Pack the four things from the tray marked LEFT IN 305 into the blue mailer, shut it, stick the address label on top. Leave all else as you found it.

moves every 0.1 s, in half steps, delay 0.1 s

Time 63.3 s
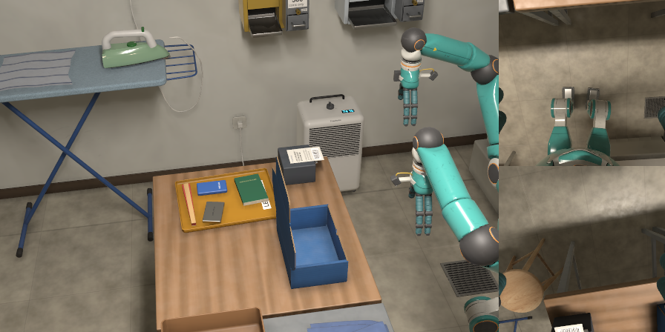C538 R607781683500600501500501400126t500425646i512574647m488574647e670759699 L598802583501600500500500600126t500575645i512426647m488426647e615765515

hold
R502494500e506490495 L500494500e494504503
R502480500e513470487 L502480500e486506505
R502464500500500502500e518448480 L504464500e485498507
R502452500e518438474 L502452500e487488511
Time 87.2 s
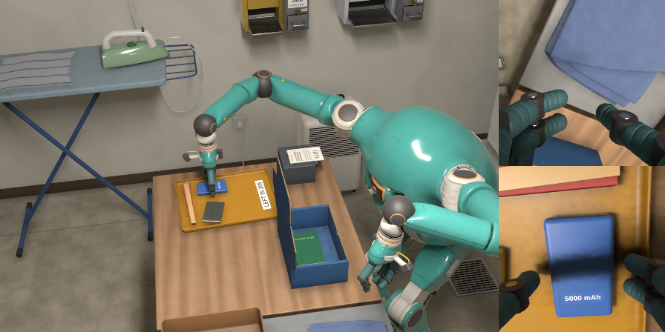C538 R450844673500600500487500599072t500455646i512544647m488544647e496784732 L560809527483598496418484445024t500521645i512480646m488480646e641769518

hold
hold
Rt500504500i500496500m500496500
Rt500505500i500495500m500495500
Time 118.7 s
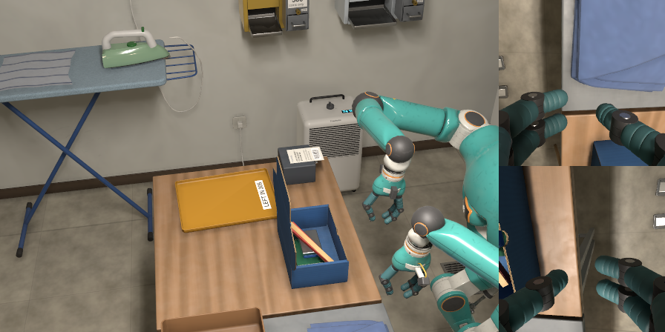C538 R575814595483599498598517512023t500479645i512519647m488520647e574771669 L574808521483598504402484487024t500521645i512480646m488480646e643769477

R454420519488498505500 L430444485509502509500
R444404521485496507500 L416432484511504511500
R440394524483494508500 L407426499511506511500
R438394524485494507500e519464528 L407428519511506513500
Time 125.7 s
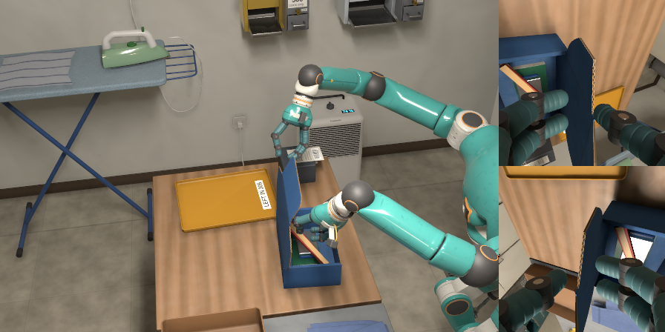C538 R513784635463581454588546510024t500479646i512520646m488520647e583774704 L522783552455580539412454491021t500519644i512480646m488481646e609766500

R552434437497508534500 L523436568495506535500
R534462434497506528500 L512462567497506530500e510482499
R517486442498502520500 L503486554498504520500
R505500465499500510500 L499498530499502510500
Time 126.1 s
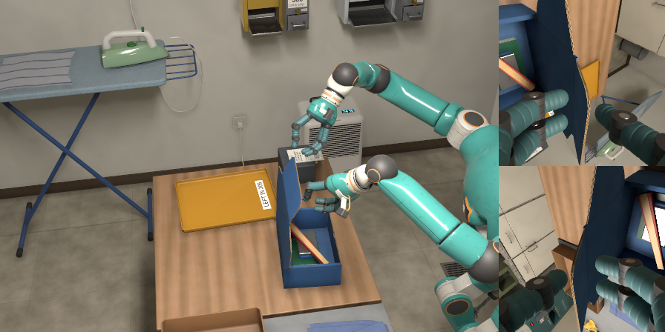C538 R522772622443569455576565504024t500479645i512520646m488520647e586768707 L525772565439568539424435496022t500520645i512480647m488480647e613762498

hold
hold
R500500500500500500500
hold
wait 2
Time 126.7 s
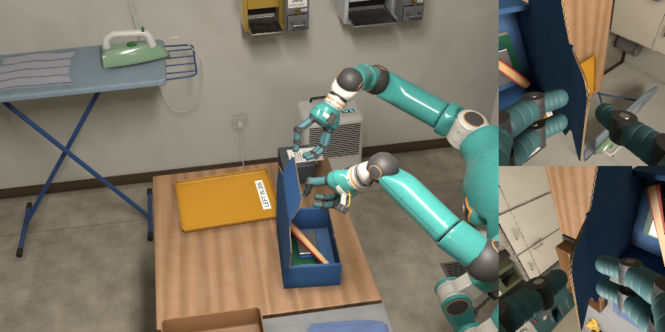C538 R522772619441567454574567504024t500479645i512520646m488520647e585768705 L525772568437567539426433496023t500520645i512480647m488480647e613761499

hold
L498502498
hold
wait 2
R487512491 L489512509
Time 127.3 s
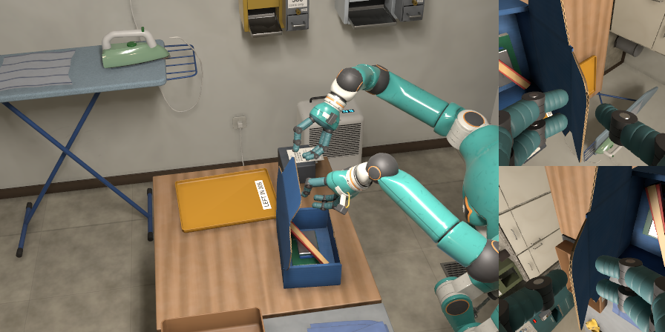C538 R522772619441567454574567504024t500479645i512520646m488520647e585768705 L525772567437567539426433496023t500520645i512480647m488480647e613762499

R476524482500502502500t500504500i500496500m500495500 L478524518t500497500i500505500m500504500
R470534477t500505500i500495500 L470532523t500496500m500505500
R470532477t500505500 L472530521500500502500t500496500
R476526480t500504499i500497499m500497499 L478524518t500497499i500503499m500503499
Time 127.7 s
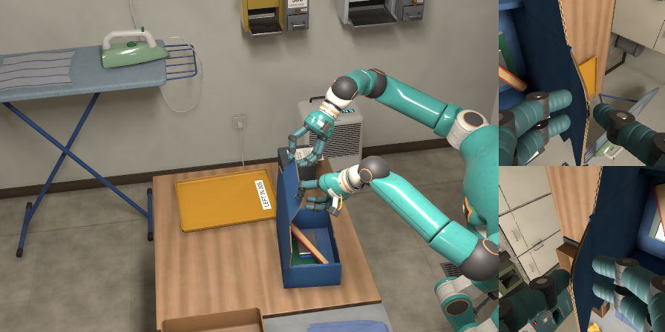C538 R517777615440567455573568503017t500483646i512516646m488516647e583770703 L520777571437567539426433496016t500517645i512484647m488484647e610763501

R485518485t500501500i500499500m500499500 L483518512t500499500i500501500m500501500
R491510493 L491510507t500496499i500504499m500504499
Lt500492497i500507498m500507498
Lt500501500i500499500m500499500
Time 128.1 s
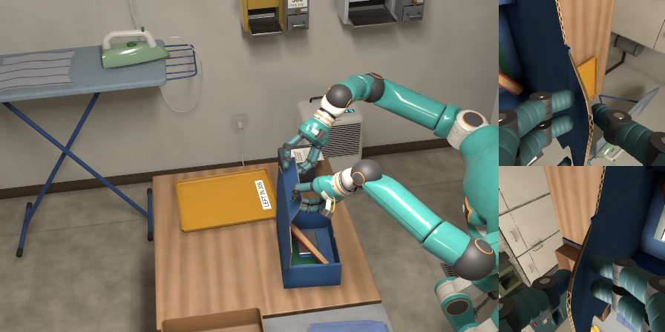C538 R514780613440567455573568503014t500484645i512515646m488515647e581772700 L517780573437567539427432496010t500514645i512487646m488487646e607765503

Rt500504500i500496500m500496500 Lt500499502i500502501m500502501
Rt500505500m500495500 Lt500504502i500503501m500502501
Rt500505500i500495500m500495500 Lt500503501
Rt500505500i500495500m500495500 Li500505500m500505500
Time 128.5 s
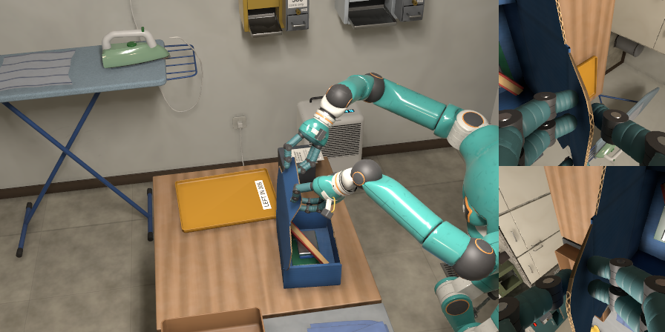C538 R514780613440566455573568503007t500488645i512512646m488511647e581772700 L517780573436566539427432496007t500514645i512490647m488489646e607765503

Rt500505500i500495500m500495500 Li500501500m500505500
Rt500500499i500495500m500494500
Rt500504498i500497499m500498499 Lt500496499i500504498m500501499
Rt500510495i500494497m500495497 Lt500491497i500508497m500504498
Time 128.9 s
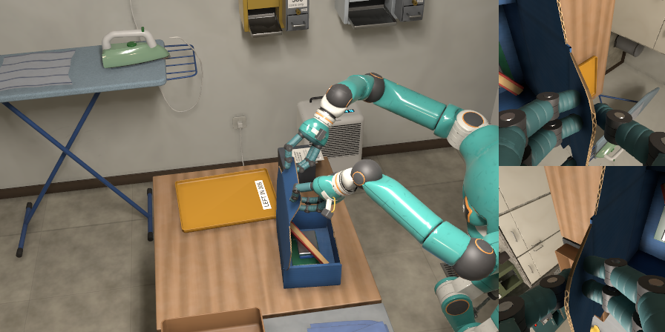C538 R514780613440566455573568503002t500489646i512509647m488506647e581772700 L517780573436566539427432496006t500516645i512491647m488494647e607765503

Rt500516492i500490494m500492495 Lt500485494i500512495m500508496
Li500512495m500509496
R500500500500500502500t500515493i500489495m500491496 Lt500488495i500513495m500509496
R500502500501500506500 L498500498499500506500t500489495
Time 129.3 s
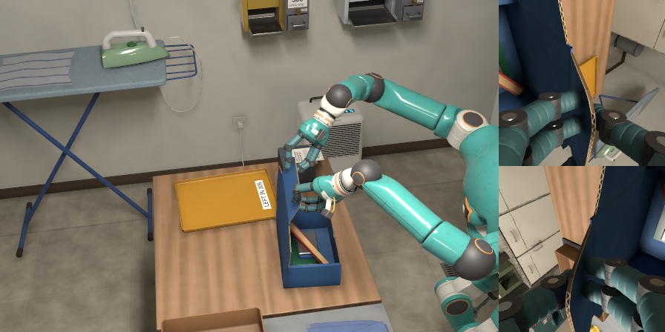C538 R514780613440566455573568503000t500491645i512508646m488506646e581772700 L517780573437567539427432496000t500511644i512493646m488496645e607765503

R500504500499500512500 L498504498499500512500
R500508500499500514500e508504517 L500506498500500516500i500513494
R500512500500500516500e510504521 L500510500500500516500
R504518502500500518500 L504516500500500518500
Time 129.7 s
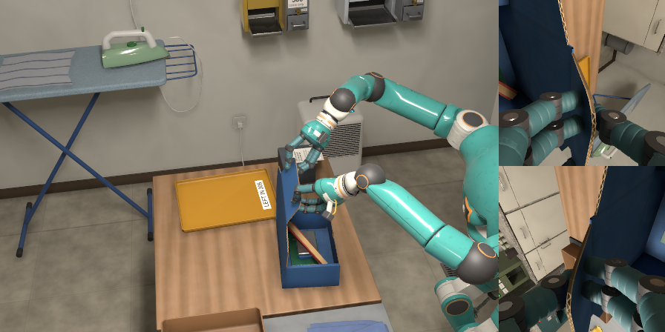C538 R514781613435561455567574503000t500491645i512508646m488506646e582773702 L517781573431561539433426497000t500511644i512494647m488496645e608766501

R506526501500500518500 L506522499498500518500
R508534501499500514500 L508530499498500516500
R510538501501500510500 L506532499499500512500
R506532501 L502524500501500506500
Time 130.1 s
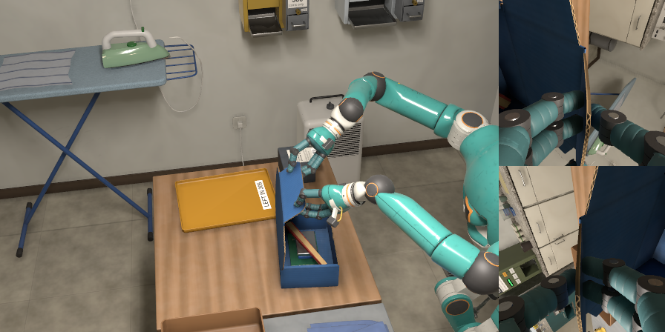C538 R516784613428551454557582502000t500491645i512506646m488506646e584775706 L519785573424552539443418498000t500510644i512495646m488495645e611769497

R498520502502500500500 Li500509495m500510495
hold
L498502502
R496514502500502500500 L498504502500500500500
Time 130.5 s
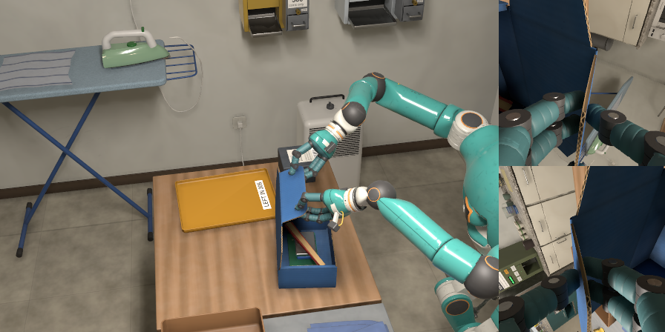C538 R517786613427550454555584503000t500492645i512506645m488507646e584777708 L519787573423550539444417497000t500510644i512496646m488495646e612770495

R498518504501500506500 L504510502499498506500
R500522504501500510500 L510514503499498514500e511502489
R503524506499500514500 L512518503498498518500
R503524506500498516500i500493497m500488495 L512518503498498518500
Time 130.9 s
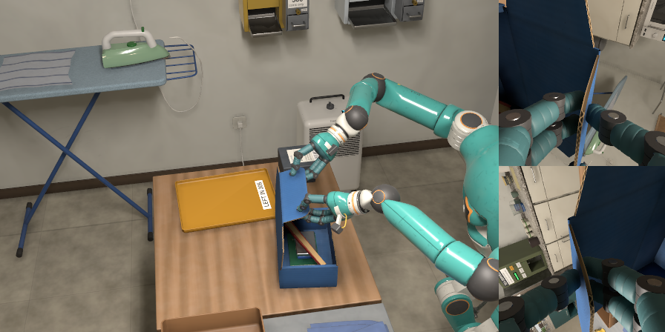C538 R517787613424544453549587503000t500492645i512506645m488507647e585778709 L521789573419545538450413497000t500510644i512496646m488494646e613771494

R500524504500498516500 L510520503500498518500i500508497m500512495
R500524504500498516500 L508518501500496518500
R500524504500498518500 L510518503500496518500
R498524504500500518500t500513494m500487493 L510518503498498518500
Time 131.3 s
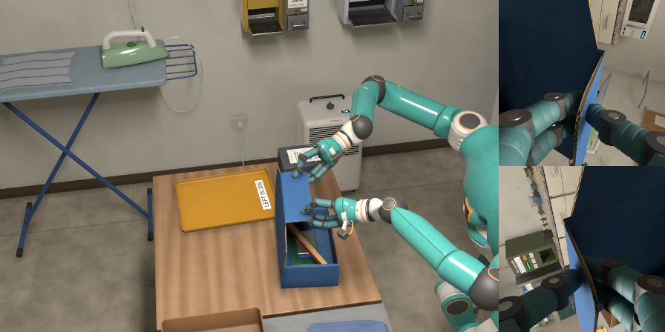C538 R519790613419533451536593503000t500492644i512506646m488508647e586782712 L523792574413534536463407498000t500510644i512497646m488494646e615775491

R496524504498500516500 L508520503498498518500
R494522503497500514500 L506518501500498516500i500507496m500513493
R494516503499500508500 L504512502501498510500
R494512503
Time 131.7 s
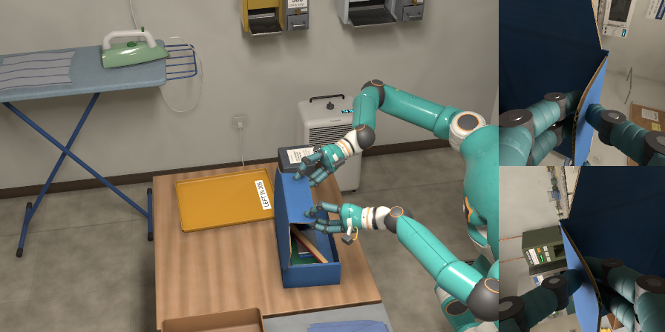C538 R519792613416521450524597502000t500492644i512506646m488509647e587788715 L525796574409523534475403498000t500510644i512497646m488494647e615782489

hold
hold
R498510500502502496500t500506498i500497499m500492497 L496504498500502498500t500495498i500504498m500507496
R500510500501504494500t500500499i500500501m500499500e498490496 L496508496500504496500t500500501i500500501m500500501
R500514500501504492500t500499500i500502500m500502500 L498514496501502494500t500502500i500498500m500499500
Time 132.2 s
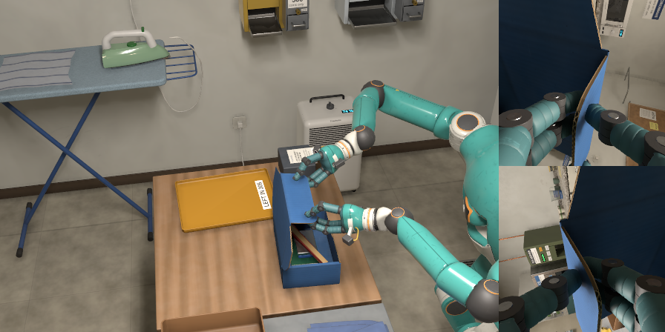C538 R519792613416521450523597502000t500492645i512506646m488509647e587788715 L525796574409522534476403498000t500510644i512497646m488493647e614783489

R500518500501502492500t500498500i500503500m500503500 L496518498501500494500t500503500i500497500m500498500
R498520500499500492500t500498499i500504499m500504499 L496520498501500494500t500503499i500496499m500497499
R498520500499500492500t500493499i500509500m500508499 L496520498499500492500t500508500i500488500m500489499e498492504
R498518500501500492500t500492499i500509500 L496518498499500492500t500510501i500488500m500488499
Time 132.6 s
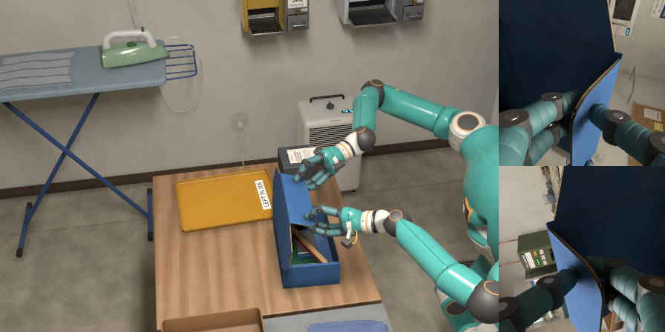C538 R519795614417525451528596502007t500487645i512508646m488512647e587787714 L525799574410525536472404498005t500514644i512494646m488490647e615784489

R498516500501500494500t500493500i500508501 L496516498501500494500t500509501i500490501m500492500
R500514500501500494500t500496500m500502500 L496516500501500494500t500507501m500497500
R500508500501500492500t500498500i500504501m500502500 L496508500501500492500t500501501i500496500m500499500
R500488502500500484500 L502486498500500482500t500498501
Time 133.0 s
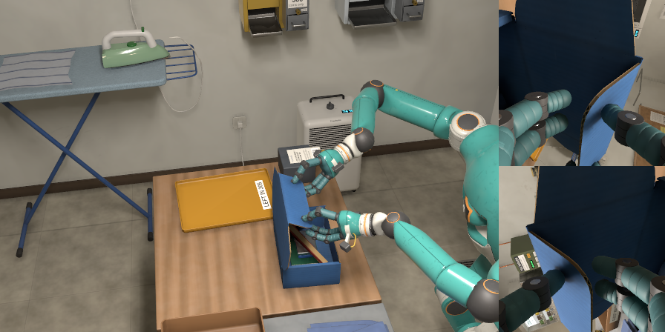C538 R519799614418530451533595503025t500476645i512517646m488519646e587788714 L525802574411530536467406497027t500526645i512482647m488481646e614783489

R502470504501500472500t500501500i500502500 L506466495501500472500t500496500
R499452512503500464500t500502500 L501448488503498464500t500495500
R494446521504500457500t500502500i500501500m500501500 L492442477504498457500i500499500m500499500
R484452546504500453500t500502500i500501500 L487448451503500451500e501462514
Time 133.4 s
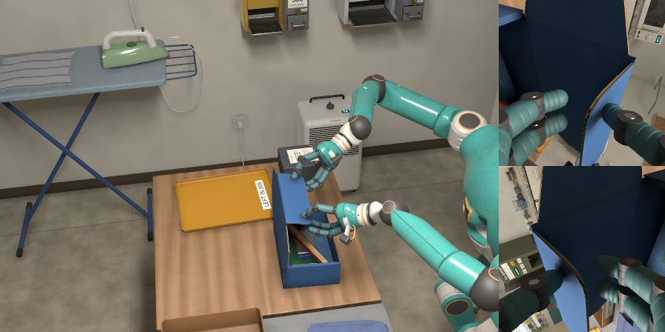C538 R520794615425545452549587504027t500476645i512520647m488520647e587781713 L525796573418545535451413496027t500525646i512480646m488480646e615774491

R479464572503500449500 L487462425505502447500t500497499e495486511
R469490577503500447500t500501500 L480488422507502445500t500498499e484496518
R458512568501498448500 L469512429507502447500t500500499
R451530559501498448500 L462528435505502449500t500501500
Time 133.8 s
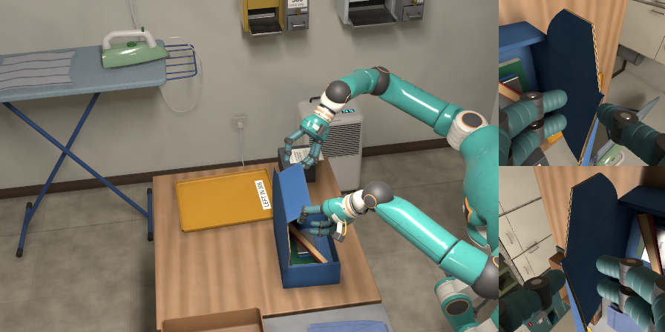C538 R516787628446570454577563506026t500477645i512520647m488521647e588774712 L522789559440571537422437494024t500521645i512479646m488479646e614768494

R454530547502500456500 L463530447506502457500
R465526531503500468500 L472524462505500467500
R481514516500500484500 L486514479502498482500
R495504507
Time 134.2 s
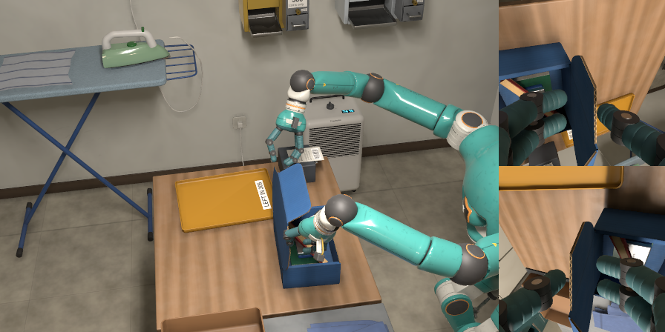C538 R507793638473584454594535508026t500478645i512521647m488521647e581774701 L515795548466584542406466493025t500522645i512479646m488479646e603770506

hold
hold
R489518493502502496500 L487516507500500498500
R483534486501502494500t500504500i500496500m500496500 L474532519499502494500t500496500i500503500m500504500
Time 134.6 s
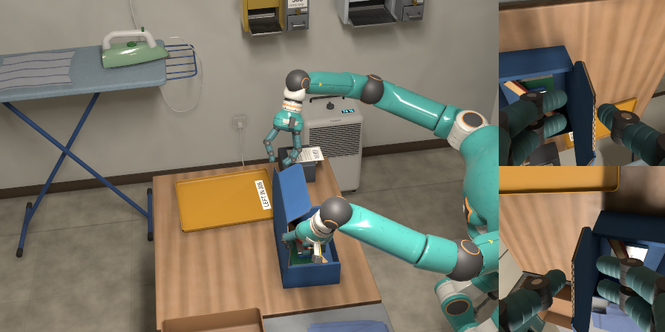C538 R507793639474585454594533508026t500478645i512521647m488521647e581774701 L515795547468585542406468492025t500522645i512479646m488479646e602770507

R480544480501500492500t500505500i500495500m500495500 L472542523499500492500i500504500
R484540479501500494500t500505500i500495500m500495500 L478540522501500494500t500496500m500505500
R490532481500500496500t500501500i500499500m500499500 L485534515502500496500t500496500i500504500m500504500
R495524486500500496500t500505499i500496499m500496499 L491524511500500496500i500501500m500502500
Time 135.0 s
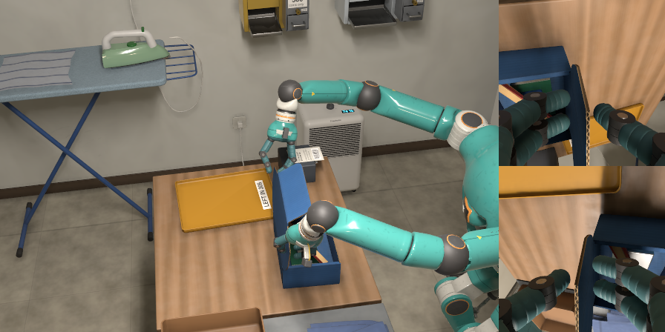C538 R503801635479587455596528507018t500482645i512517647m488517647e578777695 L510803551472586542404472493018t500518645i512482646m488483646e597773515

R497514494t500505500i500495500m500495500 L497512506i500502500m500503500
Lt500496500i500504500m500505500
R500500500t500504500i500496500m500496500 L500500500t500496500
Rt500504500i500495500m500495500 Lt500496500i500504500m500505500
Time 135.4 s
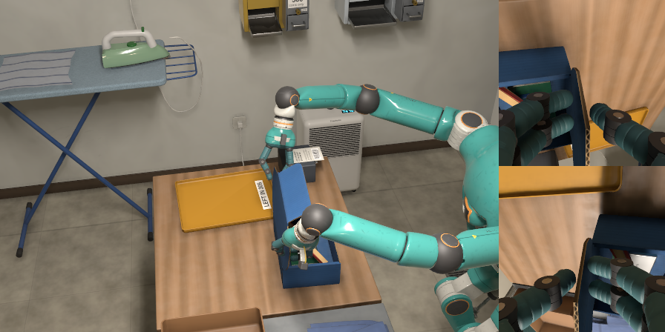C538 R502805634480587455596526507009t500487645i512512647m488513646e577779693 L509806553474587542404474493012t500515645i512485646m488487646e595774518

Rt500504500i500495500m500495500 Lt500496500i500504500m500505500
Rt500504500i500495500m500495500 Lt500496500i500504500m500505500
Rt500499500i500500499m500495500 Lt500496500i500504500m500505500
Rt500504498i500496498m500497499 Lt500501500i500505500m500501500
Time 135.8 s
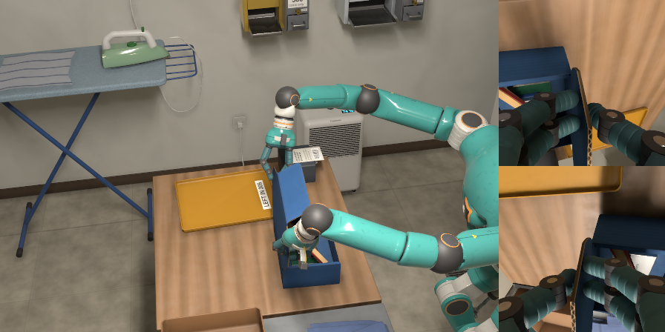C538 R502805634480587455596526507001t500490646i512509647m488508647e577779693 L508806553474587542404474493002t500510645i512490646m488492647e595774518

Rt500509496i500493497m500495497 Lt500498499i500501499m500502499
Rt500514493i500490496m500493495 Lt500493497i500504498m500505498
Rt500513494 Lt500487494i500506497m500509496
R502500500500502500500m500492496 L502500500502498500500t500486493i500508496m500510495
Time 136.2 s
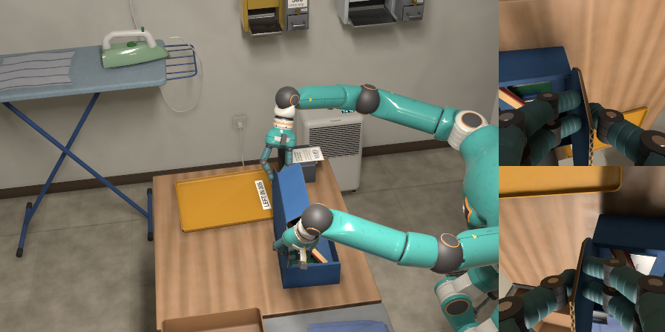C538 R502805634480587455596526507000t500491645i512508646m488507646e577779693 L508806553474587542404474493000t500509645i512491646m488493647e595774518

R506500499496514498500m500492497 L506500501504484500500t500488494i500509496
R512500499492528499500 L512500503508470499500m500510495
R520500498490538497500 L516500504510462499500
R522500496489542495500e522490542 L519500508512458499500
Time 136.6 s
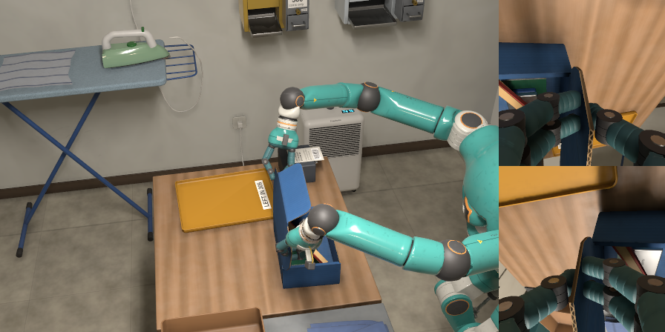C538 R504805634474585455596525493000t500491645i512507646m488507646e578779697 L510806553468585541406475478000t500508645i512492646m488493646e598774512

R521500492489544493500e519486532 L519500510514458497500
R523500488487544493500e517492529 L519500514514458495500i500506497m500512495
R523498484487542491500 L520498518514456495500
R522500480487542489500 L518500522515456493500
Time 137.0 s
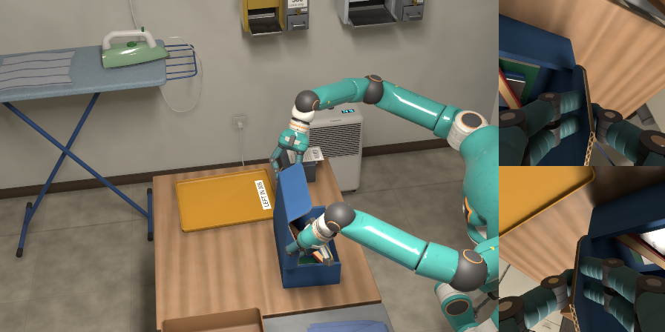C538 R508805633464583458590519460000t500491645i512506646m488507646e583777705 L514807554458583536417481447000t500509645i512493645m488493646e604773503

R520498476485542489500 L517498527517458492500
R520498474483542492500 L515496529517458492500
R517496472483542492500 L511496529518458494500i500507498m500509496e510480499
R515496472483542494500 L509496531518458498500
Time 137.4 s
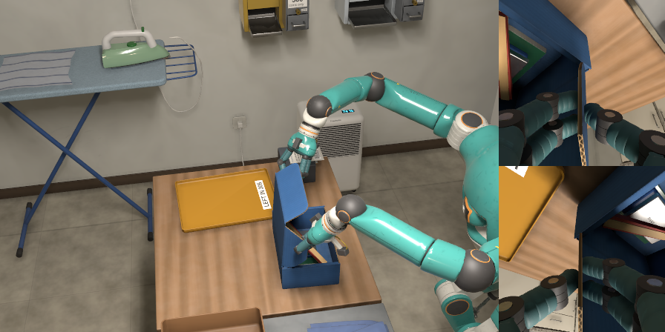C538 R512805629457582462573507432000t500491645i512507646m488506646e584776707 L518807559452582531438493422000t500508645i512492646m488495646e607771500

R513498469482540498500 L507496533520460502500
R511498467478538504500 L505498534521462506500i500509496
R510502461477526512500 L504502540522474516500
R516510458478512522500 L510510545519488528500i500511495m500506497
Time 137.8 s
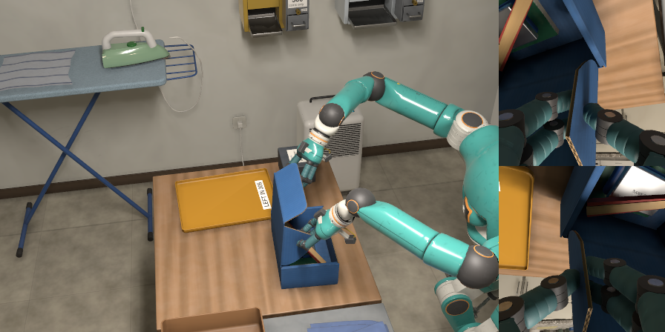C538 R515805623446576464550495414000t500491645i512508646m488505646e584775707 L519807565442577527463505407000t500509645i512490647m488496646e609768500

R536530474483500530500 L531530531511500533500
R556548495489492531500i500485493m500497498 L552546515505508532500
R557554507496492522500i500485493 L555552503500508524500
R543550512501496512500e519520530 L542552496497504512500i500515493m500504498
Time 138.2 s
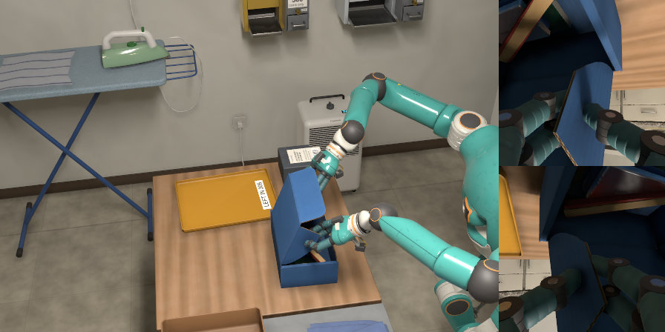C538 R522812620432559458550496414000t500491644i512512648m488504645e587780714 L527814569426560532463504407000t500509645i512488648m488496646e614772493

R523534506503498506500i500484492e509506513 L522536496498502504500
R506516501i500483492e502500502
Re498502496 L500506502
R500502498
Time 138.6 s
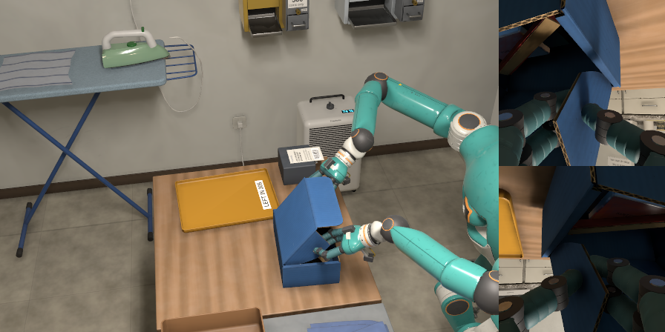C538 R527817622429556458550499414000t500492644i512511648m488505645e590782718 L531819568424557532463502407000t500508644i512489648m488495646e617776489

hold
Lt500492497i500511495m500505498
Lt500497499i500504498m500502499
Lt500501500i500499500m500499500
Lt500502500i500498500m500498500
Lt500503500i500497500m500496500
